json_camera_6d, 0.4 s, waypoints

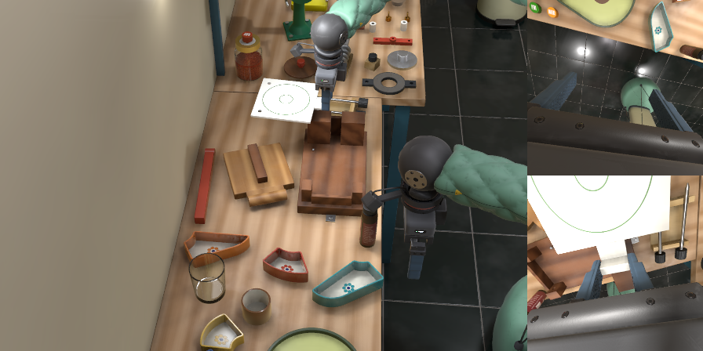R 162 -193 1934, 4 70 72, 21 -71 68, 38. L 266 125 1348, 4 70 72, 11 -72 69, 110. Base. Camera 1420, -4 -70 -72
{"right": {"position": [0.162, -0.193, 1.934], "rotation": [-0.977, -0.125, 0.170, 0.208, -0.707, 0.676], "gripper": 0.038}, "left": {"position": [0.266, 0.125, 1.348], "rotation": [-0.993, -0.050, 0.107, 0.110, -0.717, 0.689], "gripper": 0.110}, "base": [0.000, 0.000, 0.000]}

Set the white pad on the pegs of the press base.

{"right": {"position": [0.259, -0.114, 1.869], "rotation": [-0.991, -0.069, 0.116, 0.131, -0.712, 0.690], "gripper": 0.030}, "left": {"position": [0.267, 0.126, 1.348], "rotation": [-0.993, -0.050, 0.106, 0.110, -0.717, 0.688], "gripper": 0.110}, "base": [0.000, 0.000, 0.000]}
